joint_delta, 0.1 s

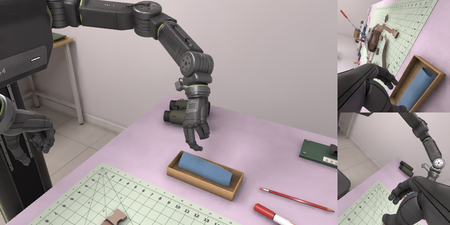R joints 91 64 -84 102 122 -76 -58, 461 -224 214, 0 0 -100, -6 100 0, 26, tips 13 20 105, 20 58 105, 6 59 105, -8 34 55, -18 32 50. L joints 87 29 -101 65 112 -44 -73, 664 110 98, 41 10 -91, 0 99 11, 40, tips 12 -13 104, 20 -66 105, 5 -66 105, -9 -33 55, -18 -33 50. Torso joints 794. Base. Camera 891 -463 560, -42 74 -52, 87 50 0

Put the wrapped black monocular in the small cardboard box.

R497500499501498503498501t500500500i500500500m500501500r500500499l500500499 L535588498635505483562501t500500500m500500500l501500500 T503 B500500500
